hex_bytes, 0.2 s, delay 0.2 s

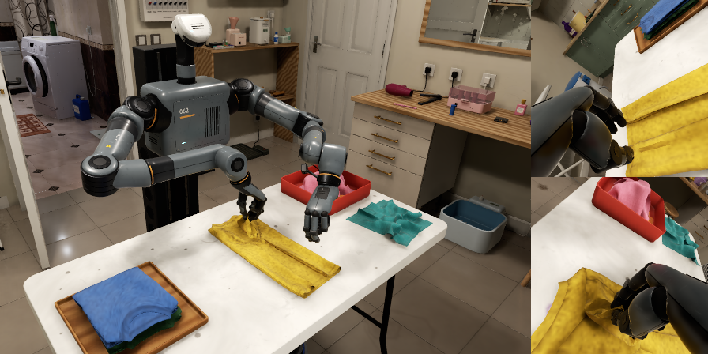R -36 674 1112, -19 98 -9, 86 21 47, 0, tips 17 44 121, 24 58 124, 6 55 123, -14 43 56. L 165 622 945, 10 99 -11, 45 5 89, 30, tips 17 -24 124, 26 -70 124, 6 -70 125, -13 -40 67. Base. Camera 735, 2 43 90, 100 -4 0

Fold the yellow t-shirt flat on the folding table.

80B77A80E6F57EF744FEF800800800800800800800800800800800800800800800800800800B0D800800800800800800800800800800800800800800800
